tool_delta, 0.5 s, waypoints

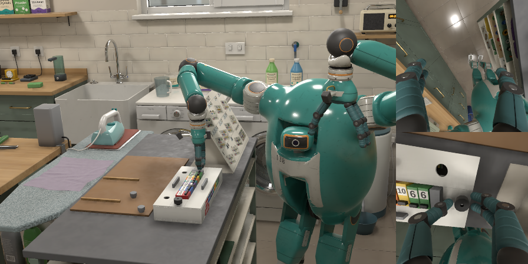R -24 681 1729, 1 100 0, 6 0 100, 33, tips 0 -26 145, 12 24 147, -12 24 146. L 340 406 1193, 0 100 0, -73 0 69, 126, tips 0 75 145, 12 -74 147, -12 -74 147. Base. Camera 1647, -1 30 95, 100 5 0

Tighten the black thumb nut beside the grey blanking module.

R500500499500500496487t500510500i500495500m500490500
